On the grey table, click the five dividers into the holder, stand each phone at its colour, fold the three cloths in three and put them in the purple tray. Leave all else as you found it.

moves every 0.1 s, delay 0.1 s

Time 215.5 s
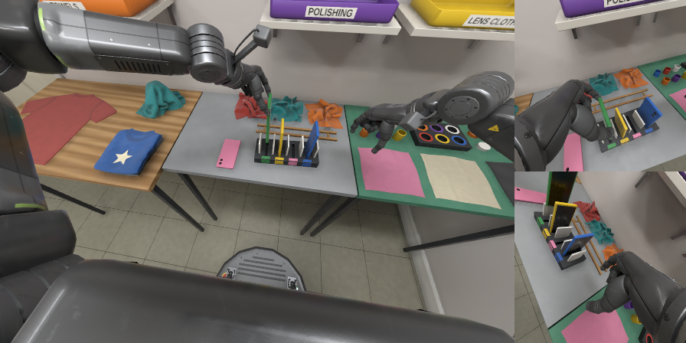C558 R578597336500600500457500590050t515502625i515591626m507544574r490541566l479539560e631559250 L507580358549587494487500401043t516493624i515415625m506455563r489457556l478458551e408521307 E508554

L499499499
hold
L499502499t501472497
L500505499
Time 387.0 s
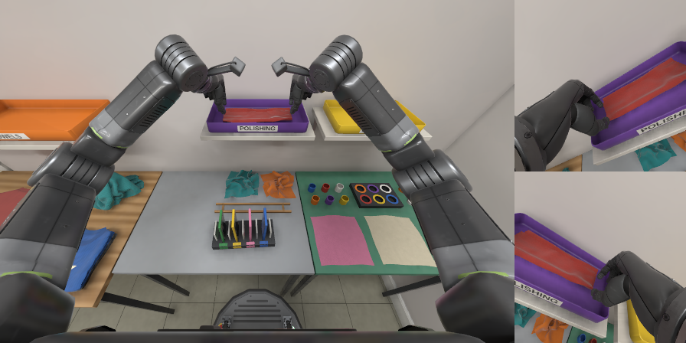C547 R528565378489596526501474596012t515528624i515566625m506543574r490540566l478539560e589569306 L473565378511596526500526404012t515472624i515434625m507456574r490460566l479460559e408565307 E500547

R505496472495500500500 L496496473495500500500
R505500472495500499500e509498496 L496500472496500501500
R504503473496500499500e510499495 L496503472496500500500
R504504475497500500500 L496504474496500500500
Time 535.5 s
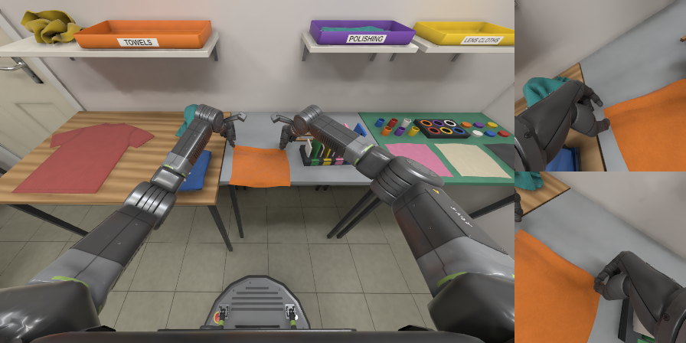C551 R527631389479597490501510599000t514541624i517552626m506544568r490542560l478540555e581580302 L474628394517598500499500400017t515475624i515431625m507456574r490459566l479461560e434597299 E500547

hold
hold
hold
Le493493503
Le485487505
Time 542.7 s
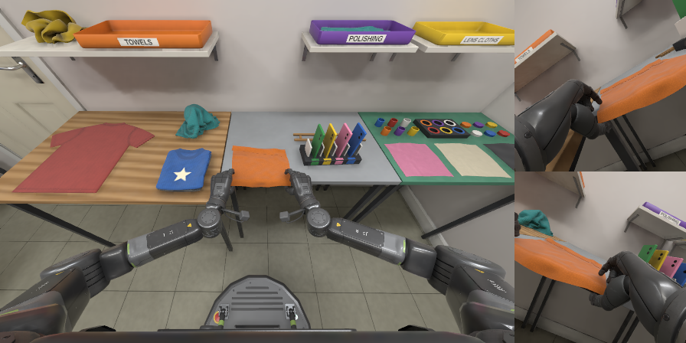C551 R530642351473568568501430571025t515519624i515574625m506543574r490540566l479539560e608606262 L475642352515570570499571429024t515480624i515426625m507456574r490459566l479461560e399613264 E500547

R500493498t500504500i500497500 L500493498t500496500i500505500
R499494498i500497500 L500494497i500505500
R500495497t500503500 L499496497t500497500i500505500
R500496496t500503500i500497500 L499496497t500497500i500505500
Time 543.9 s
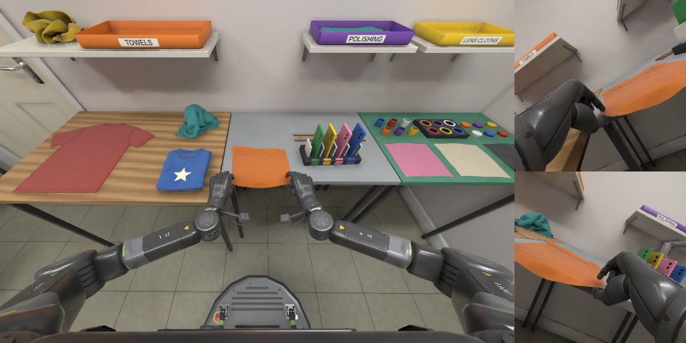C551 R530639348473568568501430571008t515531624i515565625m506543574r490540566l479539560e609606261 L475639349515570570499571429001t515467624i516445626m507456574r490459566l479461560e397612263 E500547

Rt500504500i500496500 L500500499t500496500i501506498
Rt500504500i500496500 Lt500496500i501505498
Rt500504500i500496500 Lt500494500
Rt500504500i500496500 Lt500496499i500503499
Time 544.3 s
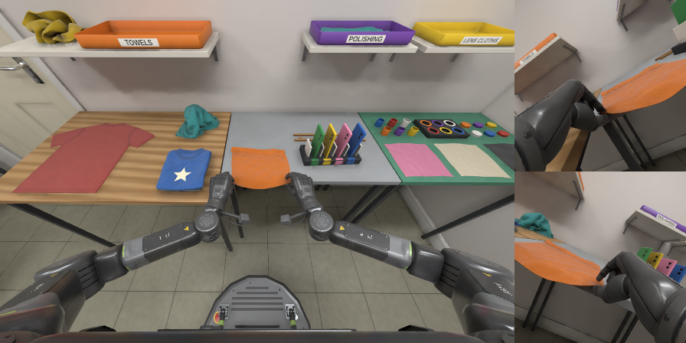C551 R530639348473568568501430571000t515536624i516559625m506543574r490540566l479539560e610606260 L475640349515570570499571429000t514466625i517452624m507456574r490459566l479461560e397613263 E500547

Rt500504500i501496500 Lt501491497i501507497m500500499r500500498l500500499
Rt500504500i501495500 Lt502486495i502511495m500500497r500500497l500500497
Rt500504500i501495500 Ll501500497
Rt500505500i500495500 Lm500500497r500500497
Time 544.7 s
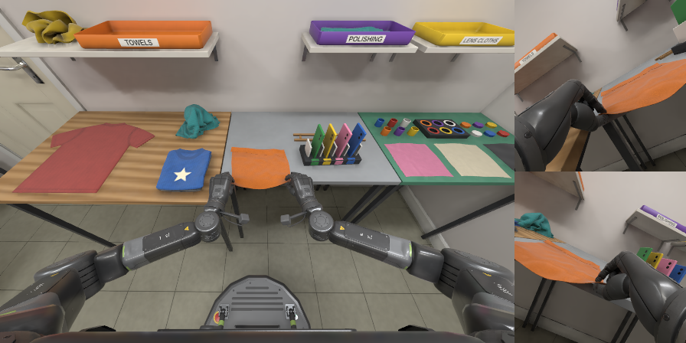C551 R530639348473568568501430571000t515540625i516555626m506543574r490540566l479539560e610606260 L475640349515570570499571429000t514466625i518454624m507456572r490460564l479461558e397613263 E500547

Rt500506500i501494499 Lm500500497r500500497l501499497
Rt500507499i501493498 Lm500500497
Rt501505498i501494498 Lm500500497r500500497l500500498
Rt501509497i502489497m500500498r500500498l500500499 Lm500500497r500500497l500500498
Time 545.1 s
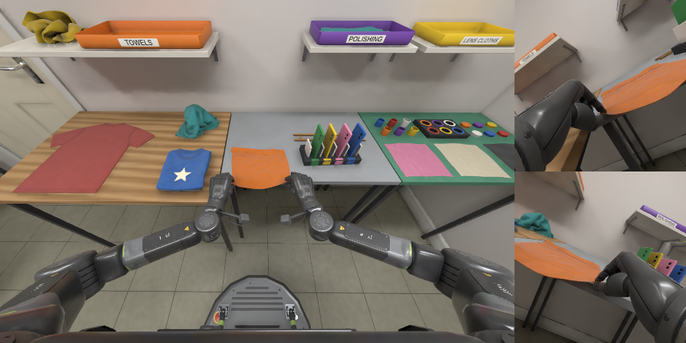C551 R530639348473568568501430571000t515541626i516555626m506543574r490540566l479539560e610606260 L475640349515570570499571429000t514464625i517454624m507456568r490460561l479460554e397613263 E500547

Rt501513495i502485495m500500497r500500497l500500497 Lm500500497l500500498
Rm500500497l501500497 Lm500500497r500499497l500499498
Rm500500497r500500497 Lm500500497
Rm500500497r500500497l501501498 Lm500499498l500499499
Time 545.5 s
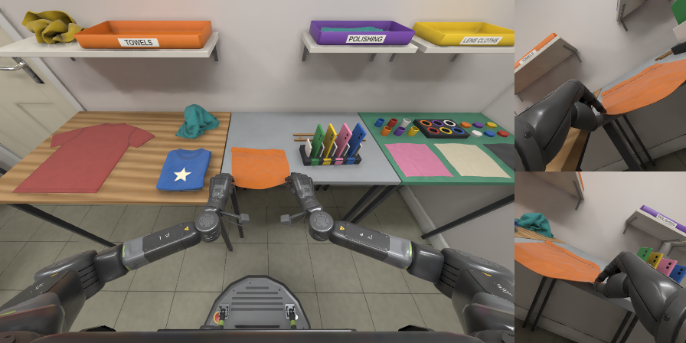C551 R530639348473568568501430571000t515540625i516553626m506543571r490540563l479539557e610606260 L475640349515570570499571429000t514464625i517454624m507456565r490459558l479460552e397613263 E500547

Rm500500497l500500498 Lm500499498r499499499l500499499
R499496500499500499500m500500497r500500497l500500498 L500495500499500500500
R499487500497501499500m500500497r500500497l500500498 L500487500496500500500r500499499
R500480500494501499500m500500497l500501498 L499480500494500500500r500498499
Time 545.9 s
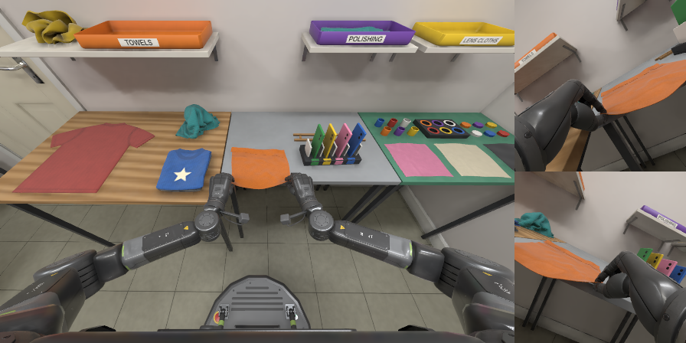C551 R530638348474569567501431572000t515540625i516553626m506544568r490540560l479540554e610605261 L475638349515571569499570428000t514464625i517454624m507455562r490458556l478459551e397612263 E500547

R500478501493501499500m500500497r500501497l500501498e506485512 L499478501494500500500
R500478503494501499500m500500497l500501498e505485513 L500478503494501499500
R500478504494501499500m500501498e503486512 L500478504494501499500
R500482503495500499500r499501499l500501499e502489510 L500482503495501499500
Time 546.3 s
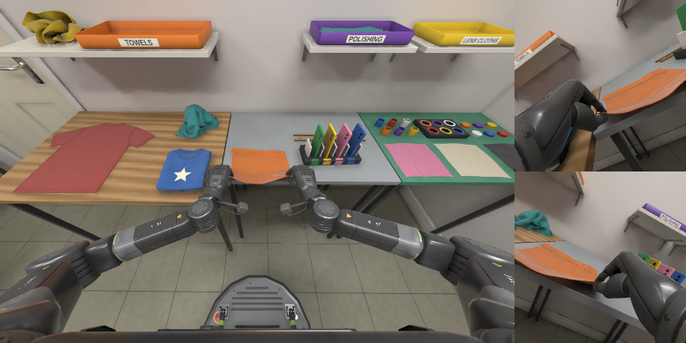C551 R530629349476576560501438579000t515540625i516553626m506544564r491541557l478541552e612599266 L475629350516578561499562421000t514464625i517453624m507455562r490457556l478458551e394607268 E500547

R500490501m500501499 L500490501
Rr499502499
hold
hold
R500493501498501500500 L499494501498500500500
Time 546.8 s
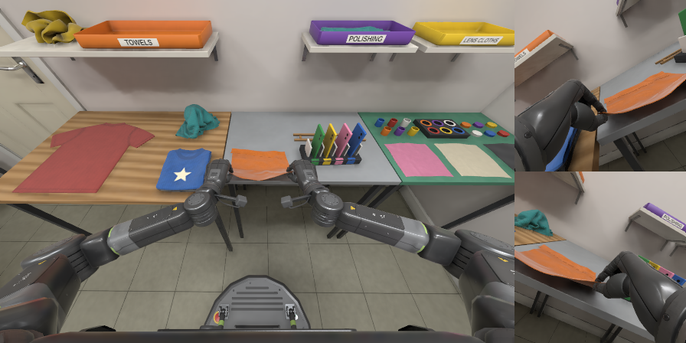C551 R530626349476578558501440580000t515540625i516553626m506545563r490542556l478542551e613597267 L475626350517579559499560420000t514464625i517453624m507455562r490457556l478458551e394606269 E500547

R500487503496501499500 L499487503496500500500
R500480505494500499500 L499480505494500500500e498486515
R500476505492500499500 L499476505492500500500e499483518
R501471506491501499500 L499471506491500500500e500481520
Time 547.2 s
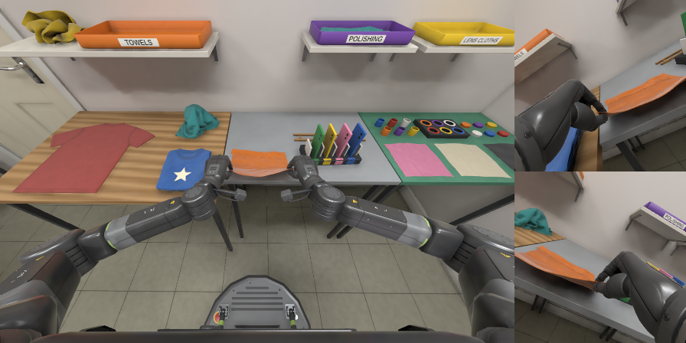C551 R530622350477581554501444583000t515540625i516553626m506545563r490543556l478542551e613594270 L475622351517582555499556417000t514464624i517453624m507455562r490457556l478458551e394603273 E500547

R501469507490501499500 L499469507490500499500e501480520
R500468507490500499500 L499468507490500499500e502479521
R500467506490500499500 L499467506490501500500e503478520
R500468503490500499500 L500468503490501500500e504479519
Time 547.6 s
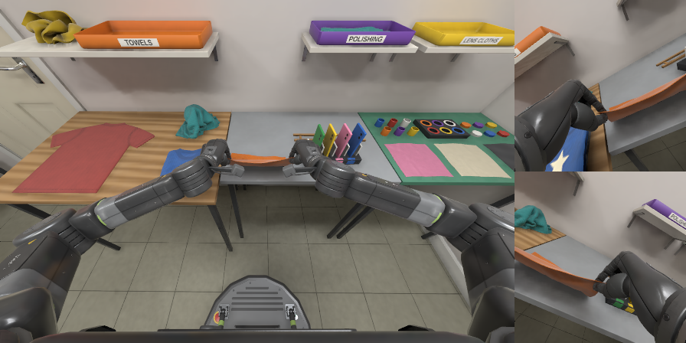C551 R530610353479588543501457590000t515540625i516553626m506545563r490543556l478542551e613585278 L475610354517589543500543410000t514464624i517453624m507455562r490457556l478458551e394594281 E500547

R500467501491500500500 L500468501490500500500e505479518
R500468498491500500500 L500468498491500500500e505480517
R500468496492500500500 L500468496492500500500
R500469494492500500500 L500469494492500500500
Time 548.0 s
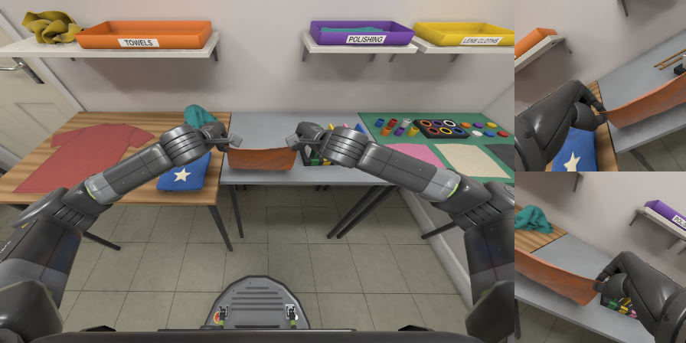C551 R530596353479593530501470595000t515541625i516553626m506545563r490543556l478542551e612576284 L474597354518594529499530405000t514464624i517453624m507455562r490457556l478458551e396585289 E500547

R500468494492500500500 L499468494493500500500
R500470493492501500500 L499470493493500500500
R500472491493501500500 L500472490493500500500
R500477487494500499500 L500477487494500500500
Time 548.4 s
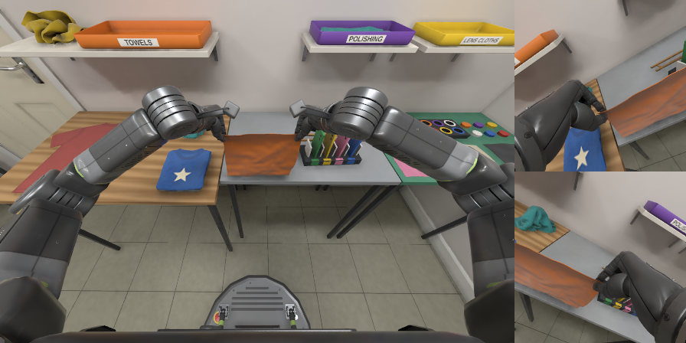C551 R530584350479596519501481598000t515541625i516553626m506545563r490543556l478542551e610568288 L474584351518597519499519402000t514463624i517453624m507455562r490457556l478458551e398578294 E500547

R500483485495499499500 L500483485495500500500
R500489485496500500500e502490500 L500489485496500500500
R500494487 L500493487497500500500
R500497492499500500500 L499497492
